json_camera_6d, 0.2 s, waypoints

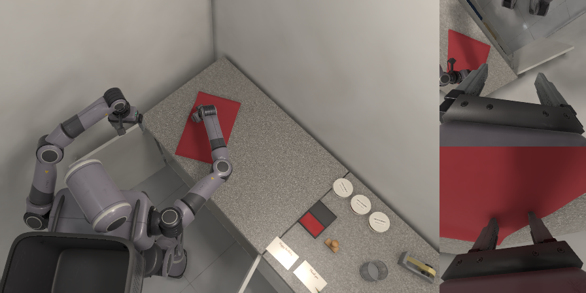R -103 -157 1831, -25 -1 97, -84 49 -21, 60. L -353 -80 1427, 2 39 92, -100 -5 4, 94. Camera 2509, -1 -39 -92
{"right": {"position": [-0.103, -0.157, 1.831], "rotation": [0.475, 0.869, 0.134, -0.843, 0.494, -0.213], "gripper": 0.060}, "left": {"position": [-0.353, -0.080, 1.427], "rotation": [-0.062, 0.918, -0.392, -0.998, -0.051, 0.038], "gripper": 0.094}}

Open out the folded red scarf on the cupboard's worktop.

{"right": {"position": [-0.110, -0.157, 1.836], "rotation": [0.486, 0.863, 0.141, -0.834, 0.506, -0.220], "gripper": 0.060}, "left": {"position": [-0.353, -0.080, 1.428], "rotation": [-0.062, 0.917, -0.393, -0.998, -0.051, 0.038], "gripper": 0.094}}
